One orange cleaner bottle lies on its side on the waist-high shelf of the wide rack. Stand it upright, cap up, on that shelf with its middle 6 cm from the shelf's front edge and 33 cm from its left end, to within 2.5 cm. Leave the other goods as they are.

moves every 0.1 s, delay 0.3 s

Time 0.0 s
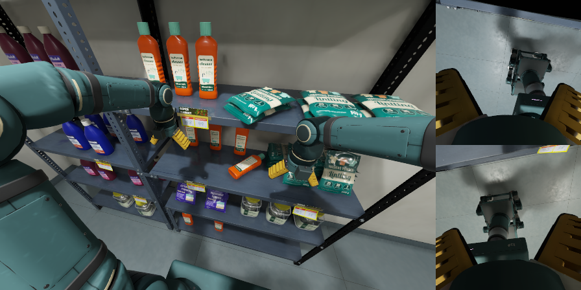C541 R562602322500600500597500476087e577520246 L456591354500600500597500476087e434521275

hold
R500502500 L500502500
R500507500e500507500 L500507500e500507500
R500514500e500515500 L500515500e500515500
R500521500e500521500 L500522500e500521500
R500526500e500522502 L500526500e500522501
R500525500e500521502 L500524500e500521501
R500522500e500521501 L500522500e500521501
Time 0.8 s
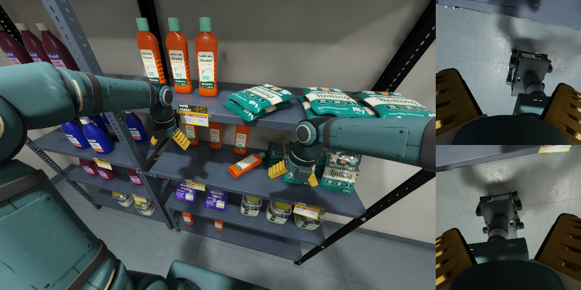C541 R562603322500600500597500476087e577520247 L456591354500600500597500476087e434521275

R500519500e500520500 L500519500e500520500
R500520500e500520500 L500520500e500520500
R500520500e500520500 L500520500e500520500
R500520500e500521500 L500520500e500521500
R500519500e500521499 L500519500e500521500
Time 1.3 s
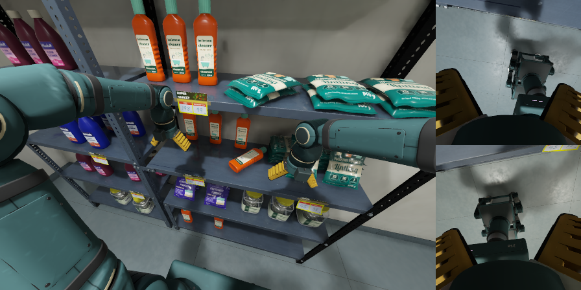C541 R562604322500600500597500476087e577519247 L456593354500600500597500476087e434520275

R500520500e500520500 L500520500e500520500
R500520500e500520500 L500521500e500520500
R500518500e500520499 L500518500e500520499
R500513500e500519497 L500513500e500520498
R500505500 L500505500
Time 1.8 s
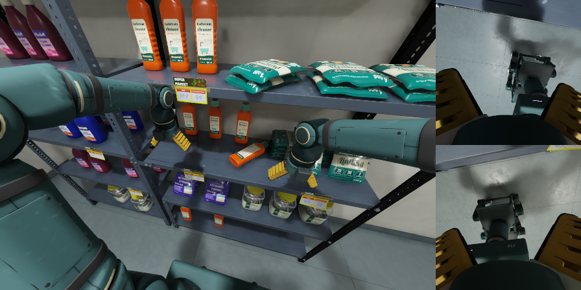C541 R562604322500600500597500476087e577519247 L456593354500600500597500476087e434520275

hold
hold
R500502500
hold
L501501500
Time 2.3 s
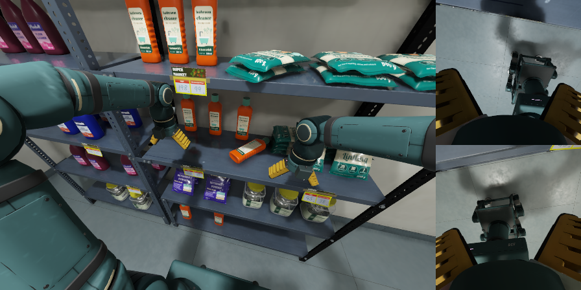C541 R562602322500600500597500476087e577520246 L456591354500600500597500476087e434521275

L509507502503503499500
L520515504506506498500
L532522508509509498500
L541526512511512497500
L546527516511513496500
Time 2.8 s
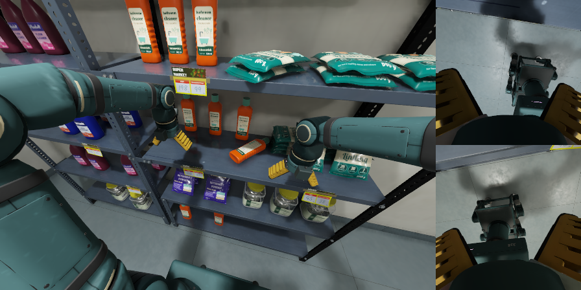C541 R562602322500600500597500476087e577520246 L458592354501600502597500475087e434521275

L547526518510513496500
L548523520510513496500
L549521522509514496500
L548519523508514496500
L548517524508514495500
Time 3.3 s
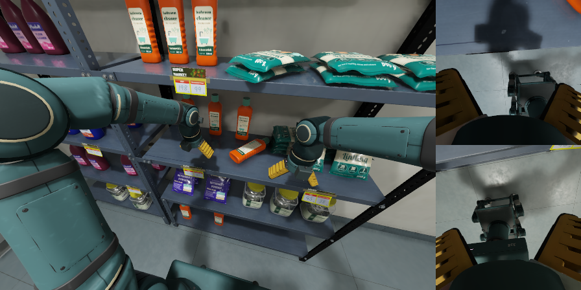C541 R562602322500600500597500476087e577520246 L481607362509598519588501453087e438523284

L548516525507514495500
L548515525506514495500
L548514525505514494500
L549513525505514493500
L539510520503512494500
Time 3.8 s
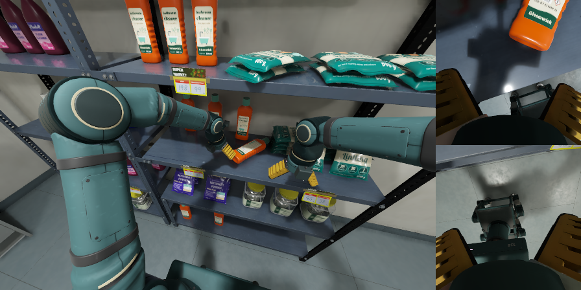C541 R562602322500600500597500476087e577520246 L507616374523593528574502433087e449530301

L529507514502509495500
L515503508502505497500
hold
hold
hold
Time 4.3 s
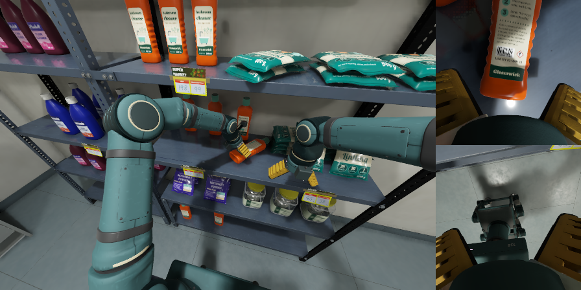C541 R562602322500600500597500476087e577520246 L528622384538589526558500418087e457542316

L500500500
L501502501
L504510504
L508521509
L511527510
L512527509500499499460
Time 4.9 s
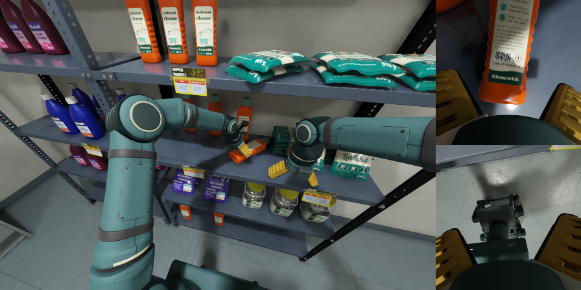C541 R562602322500600500597500476087e577520246 L529622385538588527557500418087e457543317

L509520506500499499460
L505511503500500500460
L502504501500500500460
L500501500500500500490
L500502500500500500490
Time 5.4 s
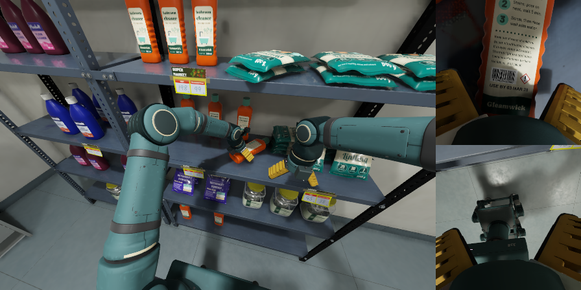C541 R562602322500600500597500476087e577520246 L534634389539588527558500419084e463551323

L500502500500500500490
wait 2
L491501501500503500500
L480501501500507500500
L469502501500511500500
L464502500500513500500
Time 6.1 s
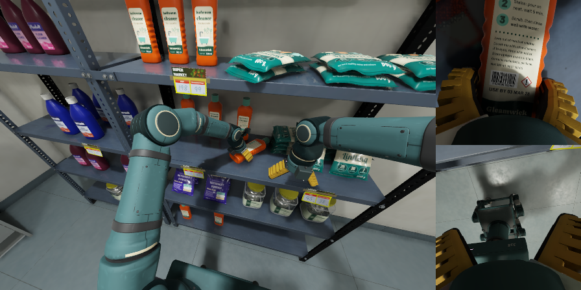C541 R562602322500600500597500476087e577520246 L534635389538588527558500419069e463551323

L460502498500514500500
L460502497500514500500
L464502496499512500500
L469502496499511500500
L478502497499508500500
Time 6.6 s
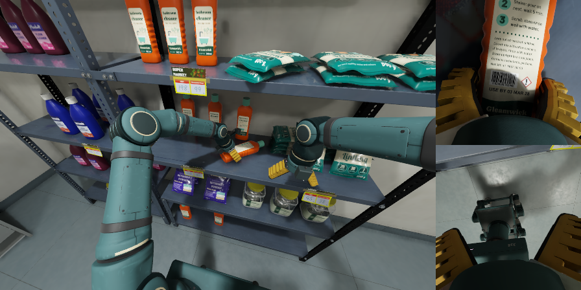C541 R562602322500600500597500476087e577520246 L519635389543588519540500409069e447554324

L485502498500505500512
L492502499500503500500
hold
hold
hold
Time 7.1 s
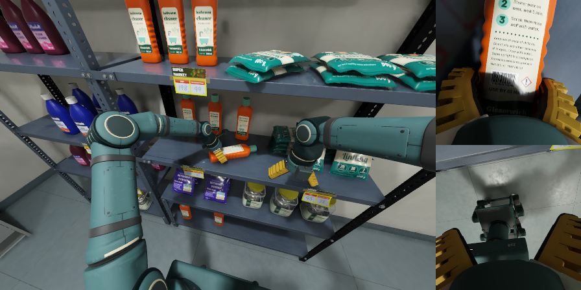C541 R562602322500600500597500476087e577520246 L505635388546588512524500403069e435556322

hold
hold
hold
L505492501
L513484503499500501500
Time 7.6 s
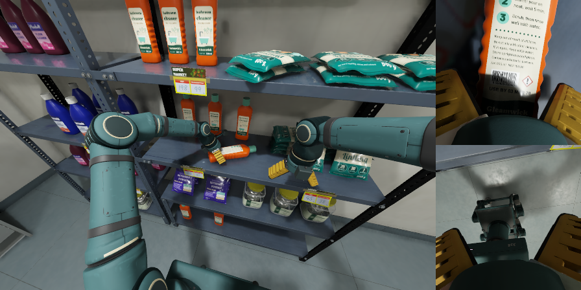C541 R562602322500600500597500476087e577520246 L504635388546588511523500403087e434556322

L528482506499500503500
L540486509499499504500
L548492511499500504500
L548497511499500504500
L549502511499500504500
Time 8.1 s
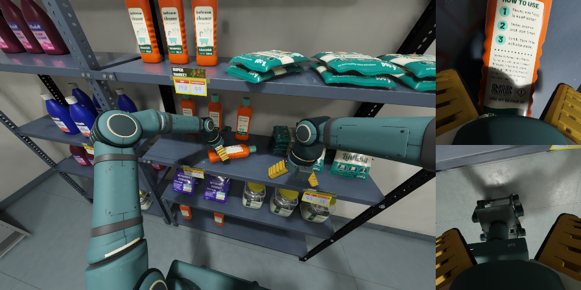C541 R562602322500600500597500476087e577520246 L508631388545589510523500403087e439555323

L546506511500499504500
L543511510500500503500
L535513509500500503472
L524514506
L514512503500500501460
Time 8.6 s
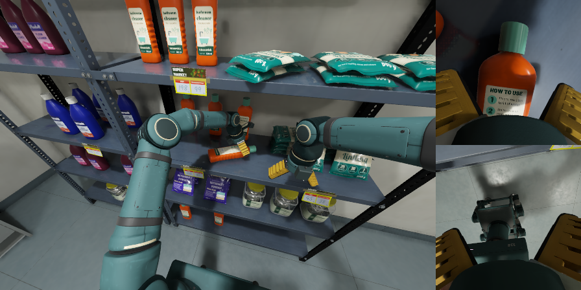C541 R562602322500600500597500476087e577520246 L533629394538592508523499403087e463562330

L506507501500500500460
L502503501500500500460
L500501501500500500460
L500500500500500500465
hold
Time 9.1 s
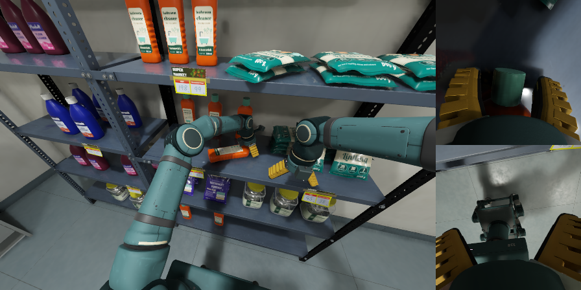C541 R562602322500600500597500476087e577520246 L547635397534594507523499403062e476571333

hold
L499494500501500497500
L498486499502500493500
L496476499503499489500e474488498
L494470499504500486500
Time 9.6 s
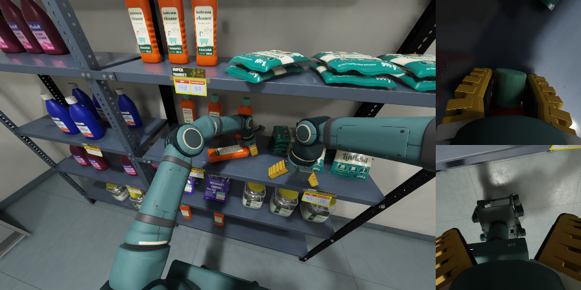C541 R562602322500600500597500476087e577520246 L548635398534594507523499403034e476571333

L491466499504500484500
L489465498504500483500
L486465497504500483500
L483466496504500483500
L480466496504500483500
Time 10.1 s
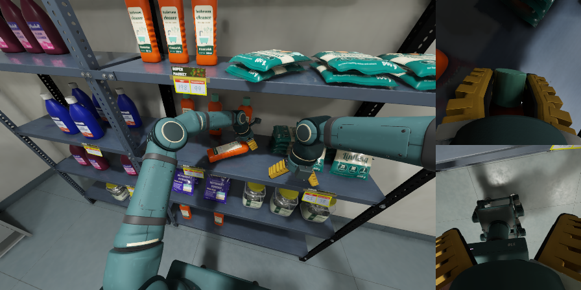C541 R562602322500600500597500476087e577520246 L545623397553584513524500403034e462564331

L479468496504500483500
L477470495504501483500
L476472495504501483500
L473473495504500482500
L472475494504500482500
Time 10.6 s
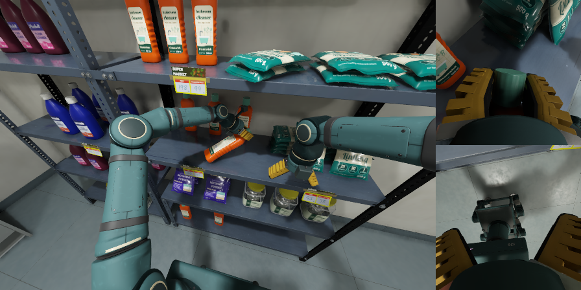C541 R562602322500600500597500476087e577520246 L537606395574565518524500403034e440561327

L470477493504501483500
L468479493504501482500
L468482493504500483500
L467484493504500483500
L467487492505501483500
